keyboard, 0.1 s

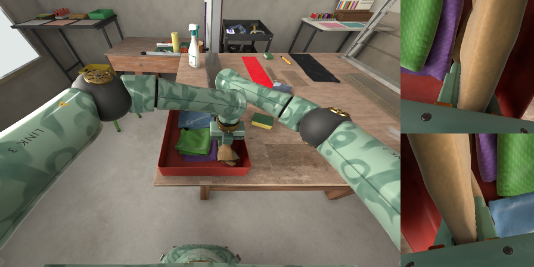R 97 447 423, 4 100 -1, -100 4 -1, 19. L 93 442 304, 4 100 1, 100 -4 -2, 19. Base. Head 0 50. Camera 495, 0 77 64, 100 0 0

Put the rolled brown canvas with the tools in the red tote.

R> d4 f4 l2 x3 L> d5 f5 w1 l1 x8
